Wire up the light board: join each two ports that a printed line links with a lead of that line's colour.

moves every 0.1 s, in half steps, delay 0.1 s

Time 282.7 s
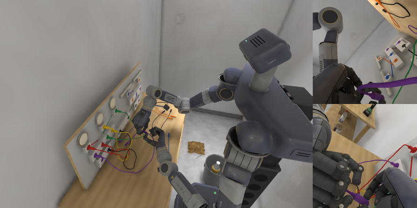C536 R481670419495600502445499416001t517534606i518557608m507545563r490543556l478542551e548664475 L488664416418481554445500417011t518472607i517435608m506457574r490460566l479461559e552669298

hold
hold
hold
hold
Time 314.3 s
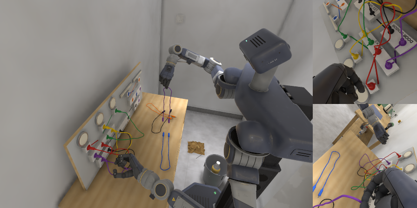C536 R519634483486599504472500404000t518540608i520552609m507545563r490543556l478542551e600615521 L454659358400503495505499400011t517471607i518434608m506457575r490460567l479461560e565658284

R556498507500498500500e550508495
R548498506500498500500
R535500505
R524500503499498498500
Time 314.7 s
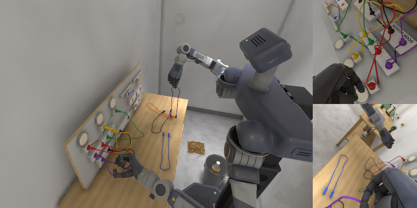C536 R531635485486599504474500404000t518540608i520552609m507545563r490543556l478542551e609618520 L454659358400503495505499400011t517471607i518434608m506457575r490460567l479461560e565658284

R513502498
R507508495
R502516492
R501522487
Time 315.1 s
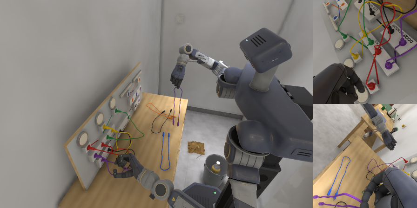C536 R533636485487599503474500403000t518540608i520552609m507545563r490543556l478542551e610619520 L454659358400503495505499400011t517471607i518434608m506457575r490460567l479461560e565658284

R500530483e506514498
R500538478
R496542473
R494544467
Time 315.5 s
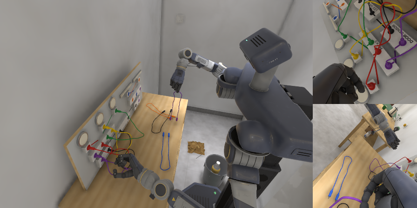C536 R533643481487599503474500403000t518540608i520552609m507545563r490543556l478542551e611624519 L454659358400503495505499400011t517471607i518434608m506457575r490460567l479461560e565658284

R493546459
R493546451e490516500
R490546444
R488546438
